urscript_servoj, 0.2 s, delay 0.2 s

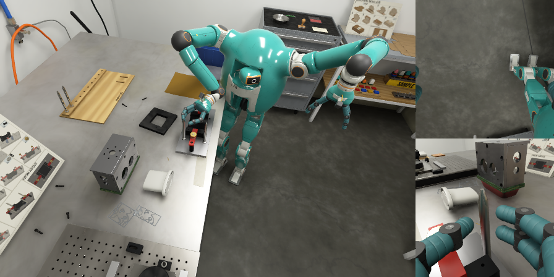R joints 112 35 -121 122 -162 99 51, 539 -106 1024, 97 -15 -17, -16 -99 -1, 22, tips 0 -20 145, 12 19 147, -12 19 147. L joints 2 129 17 94 -51 94 -75, 352 435 1193, 0 1 -100, 0 -100 -1, 126, tips 0 75 145, 12 -74 147, -12 -74 147. Torso joints 483. Base. Camera 1210 322 1804, -60 -28 -75, -50 86 8
servoj([1.9594, 0.6102, -2.1118, 2.1210, -2.8223, 1.7337, 0.8890]) # right
rq_move(211) # right
set_thumb([0.000, -0.020, 0.145]) # right
set_index([0.012, 0.019, 0.147]) # right
set_middle([-0.012, 0.019, 0.147]) # right
servoj([0.0327, 2.2578, 0.3005, 1.6405, -0.8842, 1.6470, -1.3169]) # left
rq_move(0) # left
set_thumb([0.000, 0.075, 0.145]) # left
set_index([0.012, -0.074, 0.147]) # left
set_middle([-0.012, -0.074, 0.147]) # left
set_torso([0.483])
set_base([0.000, 0.000, 0.0000])

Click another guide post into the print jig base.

servoj([2.1227, 0.6460, -2.1015, 2.2424, -2.6899, 1.7422, 0.9067]) # right
rq_move(210) # right
set_index([0.012, 0.020, 0.147]) # right
set_middle([-0.012, 0.018, 0.147]) # right
servoj([0.0372, 2.2574, 0.3007, 1.6414, -0.8845, 1.6489, -1.3149]) # left
set_base([0.000, 0.000, 0.0001])
